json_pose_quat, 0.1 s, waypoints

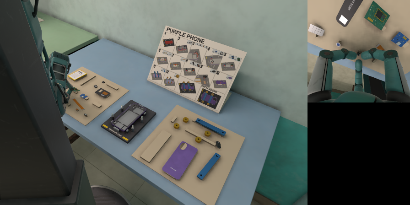R 405 96 17, 0 0 -100, -62 -78 0, 13, tips 0 -15 137, 13 8 137, -13 7 137. Base. Camera -377 -244 719, 73 -10 -68, -8 -100 6
{"arm": {"position": [0.405, 0.096, 0.017], "rotation": [0.001, -0.944, 0.330, 0.002], "gripper": 0.013, "thumb": [0.000, -0.015, 0.137], "index": [0.013, 0.008, 0.137], "middle": [-0.013, 0.007, 0.137]}, "base": [0.000, 0.000, 0.000]}

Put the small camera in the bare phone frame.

{"arm": {"position": [0.406, 0.096, 0.007], "rotation": [0.001, -0.945, 0.326, 0.001], "gripper": 0.014, "thumb": [0.000, -0.016, 0.137]}}
